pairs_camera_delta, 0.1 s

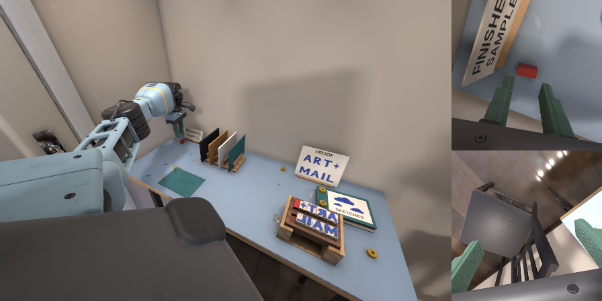R 323 167 -14, 0 82 57, -54 -48 69, 110. L -235 -89 817, 1 82 57, -29 55 -78, 31. Base. Head 57 35. Camera 453, 0 -82 -57

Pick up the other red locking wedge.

R: position x=+0 y=+0 z=+0 | L: position x=+1 y=-1 z=+1 rotation rx=+0.1 ry=+0.4 rz=+0.4 grip=+1 | base forward=+0 left=+0 turn_left=+0.0 | head pan=-0.1 tilt=+0.0
